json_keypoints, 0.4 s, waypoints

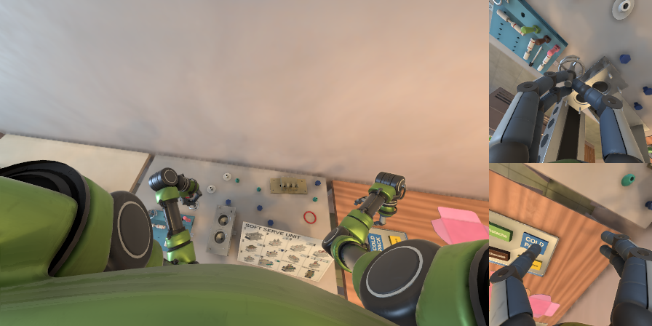R 395 -552 197, 0 0 -100, 87 50 0, 90, tips 0 -55 146, 12 53 147, -12 53 147. L 298 300 248, -18 6 -98, 59 -79 -16, 0, tips 0 9 145, 12 -11 147, -12 -4 145. Base. Camera 99 10 1022, 50 8 -86, 16 -99 0
{"right": {"points": [395.0, -552.8, 316.6, 347.3, -580.0, 196.4, 443.0, -524.9, 196.7], "thumb": [0.0, -54.5, 145.9], "index": [11.5, 53.1, 146.5], "middle": [-11.5, 53.1, 146.5]}, "left": {"points": [319.8, 292.6, 365.2, 303.7, 292.1, 245.9, 291.8, 307.9, 249.1], "thumb": [0.0, 8.8, 145.4], "index": [11.5, -11.3, 147.4], "middle": [-11.5, -3.7, 144.8]}, "base": [0.0, 0.0, 0.000]}

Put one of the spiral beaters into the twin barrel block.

{"right": {"points": [394.6, -553.0, 316.5, 347.2, -580.2, 196.3, 442.9, -525.0, 196.8], "thumb": [0.0, -54.8, 145.9], "index": [11.5, 52.8, 147.1], "middle": [-11.5, 52.8, 147.1]}, "left": {"points": [263.0, 149.7, 316.2, 264.4, 147.3, 195.8, 257.1, 165.8, 197.0], "thumb": [0.0, 3.4, 143.3], "index": [11.5, -3.4, 144.5], "middle": [-11.5, -3.3, 144.4]}, "base": [0.1, 0.0, 0.000]}
